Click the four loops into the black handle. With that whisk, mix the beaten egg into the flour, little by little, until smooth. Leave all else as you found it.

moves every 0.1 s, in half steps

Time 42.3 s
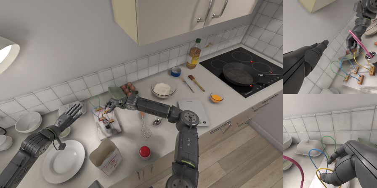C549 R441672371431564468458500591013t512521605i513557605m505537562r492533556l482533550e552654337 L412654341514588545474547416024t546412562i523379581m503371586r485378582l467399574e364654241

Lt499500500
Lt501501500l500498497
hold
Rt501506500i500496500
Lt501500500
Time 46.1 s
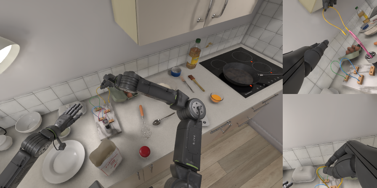C549 R448619369424565493491501600000t513535605i514547605m505537560r492534554l482533549e549625336 L412654341514588545474547416025t546413562i523379581m503371586r485378582l467399574e364654241

R482452436501564501500e452388469
R480470435501558501500e455374452
R480484438500552500500e456366434
R484492445500542500500e460378429
R489496455500534500500e465402434
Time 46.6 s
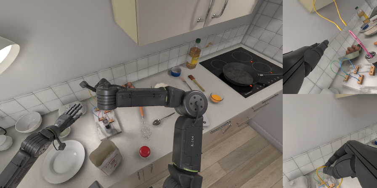C549 R444612357427564524532500595000t513535605i514547605m505537560r492534554l482533549e541600326 L412654341514588545474547416025t546413562i523379581m503371586r485378582l467399574e364654241

R494498469500522500500e473434451
R499500479e482460465
R500500489
hold
hold
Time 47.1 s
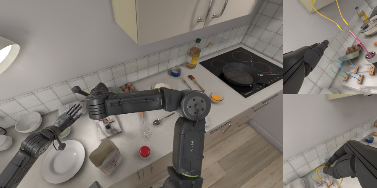C549 R443611352431564533544500590000t513535605i514547605m505537560r492534554l482533549e538591319 L412654341514588545474547416025t546413562i523379581m503371586r485378582l467399574e364654241

hold
R503500497500502500500
R503502497500504500500e493488490
R503508497500508500500e490484487
R503518497500510500500e487482484
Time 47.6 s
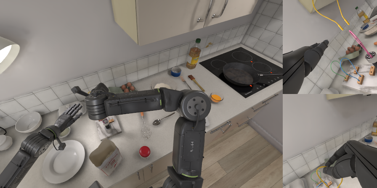C549 R443612352432564535545500589000t513535605i514547605m505537560r492534554l482533549e537590318 L412654341514588545474547416025t546413562i523379581m503371586r485378582l467399574e364654241

R503530497500510500500e486484483
R501544499500510500500e484482482
R503558500500508500500e483478477
R503570500500506500500e482484484
R504578499e483496497
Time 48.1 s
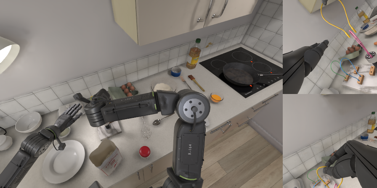C549 R443621353434564539551500586000t513535605i514547605m505537560r492534554l482533549e534586314 L412654341514588545474547416025t546413562i523379581m503371586r485378582l467399574e364654241

R504582499e482508510
R504578499
R503572497
R503560497
R503548497
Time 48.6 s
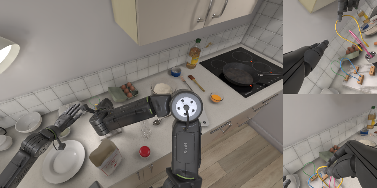C549 R443637353434564539551500586000t513535605i514547605m505537560r492534554l482533549e531588316 L412654341514588545474547416025t546413562i523379581m503371586r485378582l467399574e364654241

R501532499
R501520499
R501510499
hold
hold
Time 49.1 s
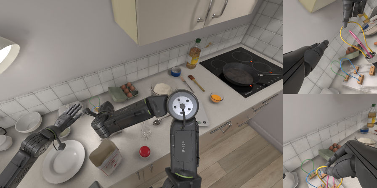C549 R443641353434564539551500586000t513535605i514547605m505537560r492534554l482533549e530590318 L412654341514588545474547416025t546413562i523379581m503371586r485378582l467399574e364654241

hold
R503500497
hold
R504504499500498500500
R503506500
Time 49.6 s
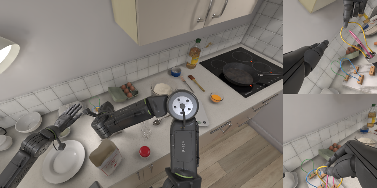C549 R443642352434564539551500586000t513535605i514547605m505537560r492534554l482533549e530590318 L412654341514588545474547416025t546413562i523379581m503371586r485378582l467399574e364654241

R503508500
R501508499500498500500
R503506497
R503504497
hold
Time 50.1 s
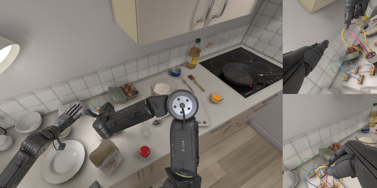C549 R443643352434564538550500587000t513535605i514547605m505537560r492534554l482533549e531591319 L412654341514588545474547416025t546413562i523379581m503371586r485378582l467399574e364654241

R501502499
hold
R501500499
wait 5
R504498499
hold
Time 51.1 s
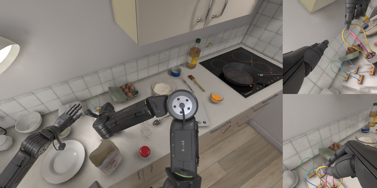C549 R443644353434564538550500587000t513535605i514547605m505537560r492534554l482533549e530591319 L412654341514588545474547416025t546413562i523379581m503371586r485378582l467399574e364654241

hold
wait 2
Rt500501500i500499500
Rt499500500i500499500
Rt500499500i500501500
Rt500498500i500502500
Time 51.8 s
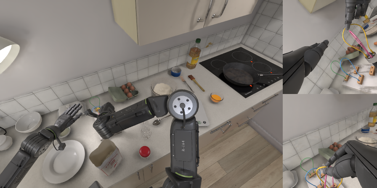C549 R443644353434564538550500587000t512534605i514548605m505537560r492534554l482533549e531591319 L412654341514588545474547416025t546413562i523379581m503371586r485378582l467399574e364654241

Rt501498500i500503500
Rt500496500i499503500
Rt500494500i499503500m500500501r500500501l500500501
hold
Ri500501500m500500501
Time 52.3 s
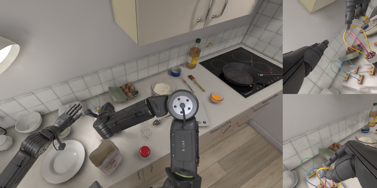C549 R443644353434564538550500587004t512528605i513552605m505537561r492534555l482533549e531591319 L412654341514588545474547416025t546413562i523379581m503371586r485378582l467399574e364654241

Rt500498500m500500501r500500501
hold
hold
R501488499
R500474500501498499500
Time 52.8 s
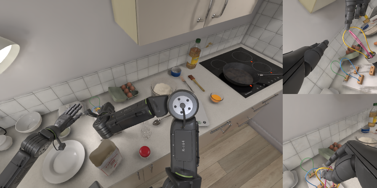C549 R443643353434565538550500587005t512526605i513552605m505537562r492534555l482533550e531591319 L412654341514588545474547416025t546413562i523379581m503371586r485378582l467399574e364654241

R497460514503490497500
R490454533506480494500 L503496500
R480462565507460490500 L503490506
R470474595510444484500e537556545 L510484516
R465486615511432480500e530566552 L535484530500502500500
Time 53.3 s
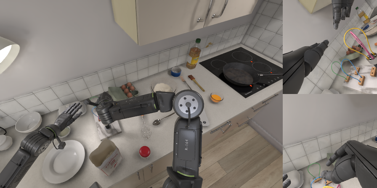C549 R439636363431568525529494596005t512526605i513552605m505537562r492534555l482533550e536594321 L412653342514588545474547416025t546413562i523379581m503371586r485378582l467399574e364654242

R462490623513428479500e511564548 L566488544
R462490626516426479500e489556542 L598490555
R462488623516426482500 L617490564
R463486616517430483500 L627490568501500501500
R465486606514438486500 L626494569
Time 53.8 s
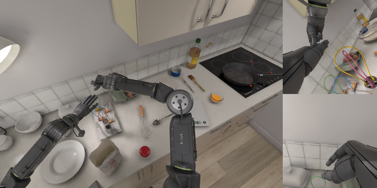C549 R431635386438578497478486596005t512526605i513552605m505537562r492534555l482533550e533606331 L432651354515588544473547416025t546413562i523379581m503371586r485378582l467399574e373652259

R473490583513452490500 L606512558
R480494557508464494500 L581532541e552510555
R489498528 L547546521
R494498508503490500500 L523552506
L507546499
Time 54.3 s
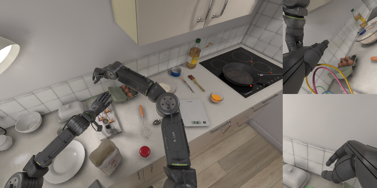C549 R428634396442581489458483589005t512526605i513552605m505537562r492534555l482533550e523617336 L445658361514588545473547416025t546413562i523379581m503371586r485378582l467399574e383654271

L503536494
L500522489
L497522483
L496524484
L496528490
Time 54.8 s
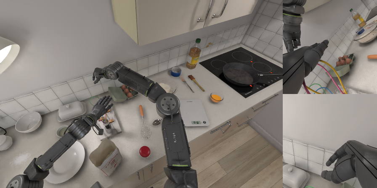C549 R428634396442580489458482589005t512526605i513552605m505537562r492534555l482533550e523617336 L446661359514588545473547416025t546413562i523379581m503371586r485378582l467399574e382657269

L496532499
R497502500 L496536504
L494534506
hold
hold
hold
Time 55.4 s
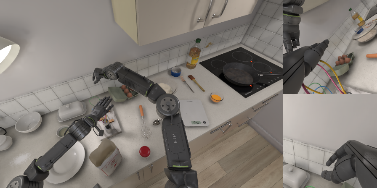C549 R428634395442581489458482589005t512526605i513552605m505537562r492534555l482533550e522618336 L446662358513589544473546416025t548413562i523379581m503371586r485378582l467399574e382657269

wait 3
R496502504 Lt498499501
R494502506
R493504507
Lt497499500
Lt496499500
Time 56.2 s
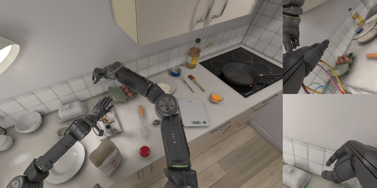C549 R428634396442581489458482589005t512526605i513552605m505537562r492534555l482533550e521618336 L446662358513589544473546416025t548413562i523379581m503371586r485378582l467399574e382657269

hold
Lt497499500
Lt499499500
Rt500496500i499504500 L496528504
Rt500495500i499506500 L494520503t498499500
R496504501i500505500 L494506500
R493512501 L496486499
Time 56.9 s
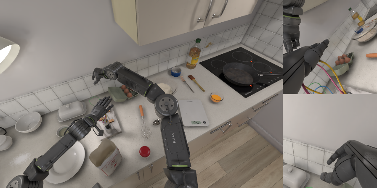C549 R428634396442581489458482589012t512522605i513557605m505537562r492534555l482533550e521618336 L446662358513589544473546415025t548413562i523379581m503371586r485378582l467398574e382657269

R486526500i500501500 L492464494
R477546497 L482438487
R467566496e477522506 L460428475
R459588493 L431446456t501500500
R456600496 L400472442e435490421
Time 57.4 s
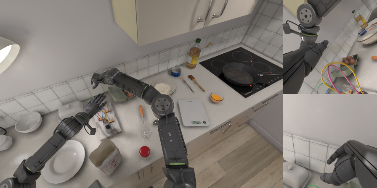C549 R422646397442581489458483589013t512522605i513557605m505537562r492534555l482533550e519621337 L438652354514588545473547416024t546412562i523379581m503371586r485378582l467398573e379652266

R455600497 L381494435l500500499e429498404
R459586499 L377506434t501500500
R472566497 L387512438
R483542497 L405514448l499498497
L432514460
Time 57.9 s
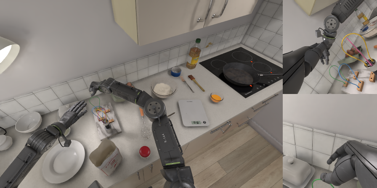C549 R415661397442581489458483589013t512522605i513557605m505537562r492534555l482533550e513629338 L417653343514588546473548416025t547413562i523379581m503371586r485378582l467400575e366653246

L458512475
hold
hold
hold
L501500499500498500500
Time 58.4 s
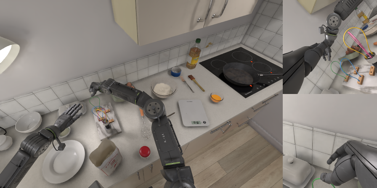C549 R415662397442581489458483589013t512522605i513557605m505537562r492534555l482533550e512630338 L412654340514588545473547416025t547413562i523379581m503371586r485378582l467399575e364654241

hold
hold
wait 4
R506498494
R507498493
hold
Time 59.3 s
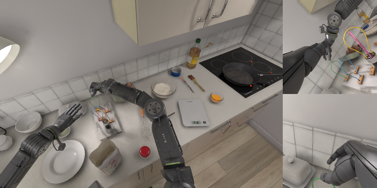C549 R415662397442581489458482589013t512522605i513557605m505537562r492534555l482533550e513630338 L412654340514588545474547416025t547413562i523379581m503371586r485378582l467399575e364654241

R506498494
hold
hold
hold
R503508497
R503518497
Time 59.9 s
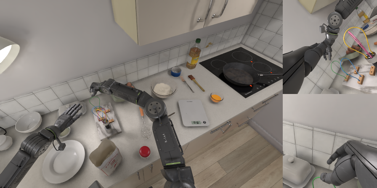C549 R415662396442581489458482589013t512522605i513557605m505537562r492534555l482533550e513629338 L412654340514588545474547416025t547413562i523379581m503371586r485378582l467399575e364654241

R503532497
R503540497500502500500
R503538497e494514503
R503532497e493510501
R503520497
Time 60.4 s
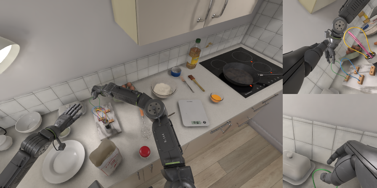C549 R415669397442581489459483590013t512522605i513557605m505537562r492534555l482533550e513631338 L412654340514588545474547416025t547413562i523379581m503371586r485378582l467399575e364654241

hold
hold
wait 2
Rt500506500i500495500
hold
Rt500506500i500495500
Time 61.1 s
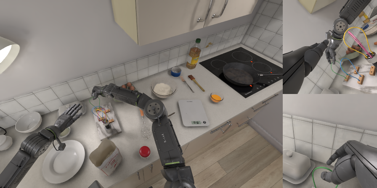C549 R415670397442581489459483590007t512526605i513554605m505537562r492534555l482533550e513632338 L412654340514588545474547416025t547413562i523379581m503371586r485378582l467399575e364654241

Rt500506500i500495500
Rt500505500i500495500
Rt500506500i500495500
Rt500506500i500494500
Rt500505500i501494500
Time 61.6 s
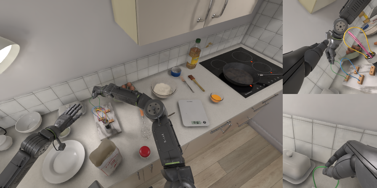C549 R415670397442581489459483590000t512533605i513547606m505537562r492534555l482533550e513632338 L412654340514588545474547416025t547413562i523379581m503371586r485378582l467399575e364654241

Rt501504499i501496499
Rm500499499r500500499
Ri500499499l500500499
Ri500500499m500500498r500500498
Ri500500499
hold
R501498496
R503496494
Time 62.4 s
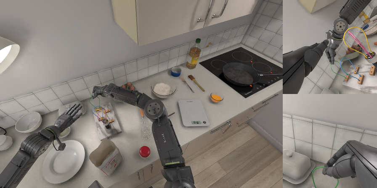C549 R415670397442581489459483590000t513533605i514544606m505537560r492534553l482533549e513632338 L412654340514588545474547416025t547413562i523379581m503371586r485378582l467399575e364654241

R504492493
R506486492
R506476489
R506460489
R504442490
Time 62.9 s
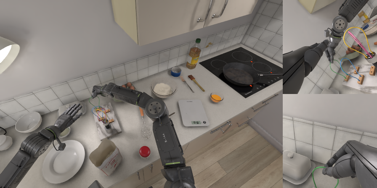C549 R416667395442581489459482590000t513533605i514544606m505537560r492534553l482533549e514629338 L412654340514588545474547416025t547413562i523379581m503371586r485378582l467399575e364654241

R504422493
R503404494
R504388493e490460487
R504380490e487454484
R510378482
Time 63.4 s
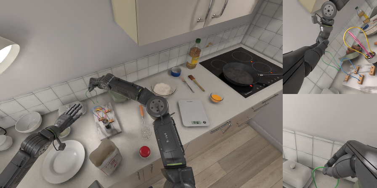C549 R416648395442581489459483590000t513533605i514544606m505537560r492534553l482533549e514622336 L412654340514588545474547416025t547413562i523379581m503371586r485378582l467399575e364654241

R517380472
R528386458
R537394443
R545404429500502500500e558436476
R552412419e566434470
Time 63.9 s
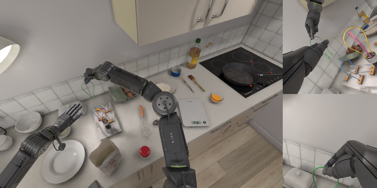C549 R421626386442581490460482590000t513533605i514544606m505537560r492534553l482533549e521610333 L412654340514588545474547416025t547413562i523379581m503371586r485378582l467399575e364654241

R557420412500502500500
R559428407500502500500
R562438404499504499500
R561448402
R558460408499502499500e569466465
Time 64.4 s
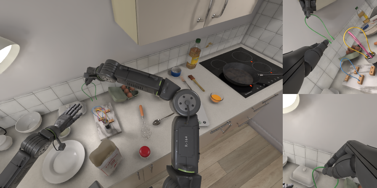C549 R433612368441581491462482591000t513533605i514544606m505537560r492534553l482533549e537599325 L412654340514588545474547416025t547413562i523379581m503371586r485378582l467399575e364654241

R554472415500502500500
R544484428
R537494441499502499500
R525498460
R517500475
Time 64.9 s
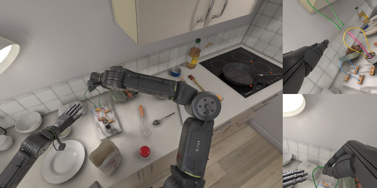C549 R441608355441581492463482591000t513533605i514544606m505537560r492534553l482533549e548595320 L412654340514588545474547416025t547413562i523379581m503371586r485378582l467399575e364654241

hold
hold
hold
R501498496
hold
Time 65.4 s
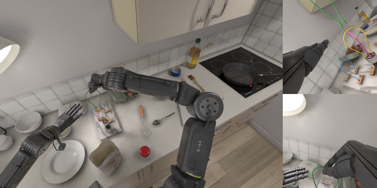C549 R442608353442581492463483591000t513533605i514544606m505537560r492534553l482533549e549595319 L412654340514588545474547416025t547413562i523379581m503371586r485378582l467399575e364654241

hold
hold
R500502500500502500500
R501506501500504500500
R500514503
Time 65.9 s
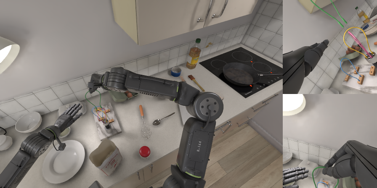C549 R442608353442581492464483592000t513533605i514545606m505537560r492534553l482533549e549595319 L412654340514588545474547416025t547413562i523379581m503371586r485378582l467399575e364654241

R501524501500506500500
R500538503
R499550501501506501500e501504501
R500564500e503508506
R501574499e504512507
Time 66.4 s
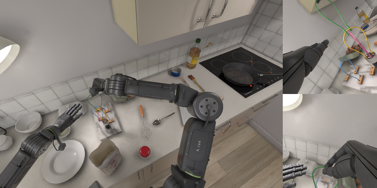C549 R442616354441581495467482593000t513533605i514545606m505537560r492534553l482533549e549596320 L412654340514588545474547416025t547413562i523379581m503371586r485378582l467399575e364654241

R503580497e504516513
R501582499e501520516
R501576499e499520516
R503570497e499520516
R503558497e497516514
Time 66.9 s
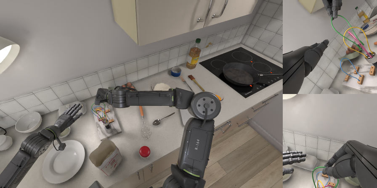C549 R442632354441581495468482593000t513533605i514545606m505537560r492534553l482533549e550599322 L412654340514588545474547416025t547413562i523379581m503371586r485378582l467399575e364654241

R503546497
R500532497
R501520499
R501510499
hold
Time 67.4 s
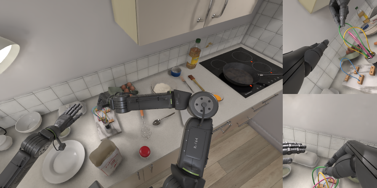C549 R442639354441581495468482593000t513533605i514545606m505537560r492534553l482533549e550601324 L412654340514588545474547416025t547413562i523379581m503371586r485378582l467399575e364654241

hold
hold
R501500499
R501502499
R501504499
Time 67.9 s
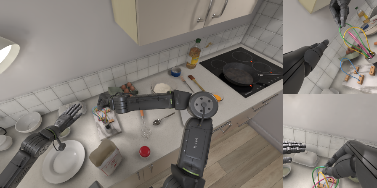C549 R442640354441581495468482593000t513533605i514545606m505537560r492534553l482533549e550601324 L412654340514588545474547416025t547413562i523379581m503371586r485378582l467399575e364654241

R501506499
R501508499
R501508499
R500506497
R500504497
